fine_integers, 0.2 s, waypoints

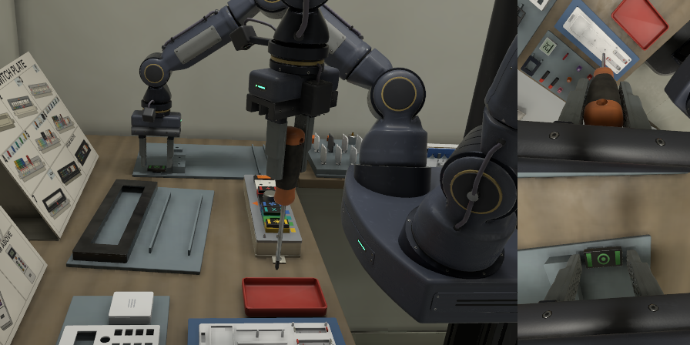R 568 -354 36, 0 0 -100, 100 -3 0, 50. L 364 251 281, 0 0 -100, -79 -61 1, 33. Base. Camera 481 869 529, -12 -91 -38, -99 10 7
56802,-35417,3581,22571,21822,-57,4988,36382,25143,28086,28135,-13854,-21,3287,0,0,0

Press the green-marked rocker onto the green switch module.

56858,-35341,2894,22563,21814,-38,4988,36379,25143,28110,28138,-13856,-22,0,4,0,0
